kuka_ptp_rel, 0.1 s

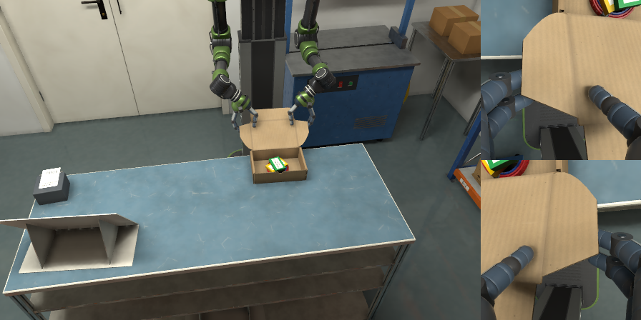R joints 4 -25 116 51 -84 76, 360 -127 936, 28 17 -94, 6 -98 -17, 55, tips 0 -36 145, 12 37 147, -12 34 147. L joints 4 -24 116 52 -84 76, 361 127 936, 28 -18 -94, -6 -98 17, 56, tips 0 37 146, 12 -37 147, -12 -35 146. Torso joints 778. Base. Camera 1755 -231 2055, -72 4 -69, 8 100 -3

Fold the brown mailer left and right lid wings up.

R: PTP_REL {A1 -0.32, A2 0.63, A3 0.10, A4 -0.67, A5 -2.29, A6 -1.84}
R: GRIP(53.7)
L: PTP_REL {A1 -0.53, A2 0.65, A3 0.19, A4 -0.94, A5 -2.23, A6 -1.56}
L: GRIP(53.0)
